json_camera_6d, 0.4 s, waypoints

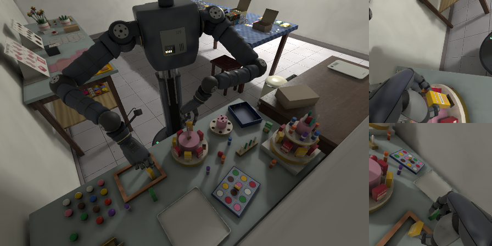R -155 159 697, 10 64 76, 73 47 -49, 29, tips 15 17 124, 15 77 125, 6 44 74, -10 41 66, -21 39 60. L 24 1 852, 9 88 47, 99 -1 -16, 15, tips 15 -26 124, 15 -67 125, 7 -45 63, -10 -43 56, -22 -41 51. Base. Camera 740, -5 -69 -73
{"right": {"position": [-0.155, 0.159, 0.697], "rotation": [0.672, -0.607, 0.424, 0.734, 0.470, -0.490], "gripper": 0.029, "thumb": [0.015, 0.017, 0.124], "index": [0.015, 0.077, 0.125], "middle": [0.006, 0.044, 0.074], "ring": [-0.010, 0.041, 0.066], "little": [-0.021, 0.039, 0.060]}, "left": {"position": [0.024, 0.001, 0.852], "rotation": [0.137, -0.475, 0.870, 0.987, -0.012, -0.162], "gripper": 0.015, "thumb": [0.015, -0.026, 0.124], "index": [0.015, -0.067, 0.125], "middle": [0.007, -0.045, 0.063], "ring": [-0.010, -0.043, 0.056], "little": [-0.022, -0.041, 0.051]}, "base": [0.000, 0.000, 0.000]}

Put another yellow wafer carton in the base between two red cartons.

{"right": {"position": [-0.156, 0.188, 0.723], "rotation": [0.664, -0.619, 0.419, 0.740, 0.465, -0.486], "gripper": 0.029, "thumb": [0.015, 0.016, 0.124], "index": [0.016, 0.076, 0.125], "middle": [0.006, 0.044, 0.074], "ring": [-0.010, 0.041, 0.065], "little": [-0.021, 0.039, 0.060]}, "left": {"position": [0.025, 0.007, 0.858], "rotation": [0.138, -0.471, 0.871, 0.987, -0.009, -0.161], "gripper": 0.001, "thumb": [0.016, -0.038, 0.121], "index": [0.016, -0.056, 0.122], "middle": [0.007, -0.045, 0.062], "ring": [-0.010, -0.043, 0.056], "little": [-0.021, -0.041, 0.051]}, "base": [0.000, 0.000, 0.000]}
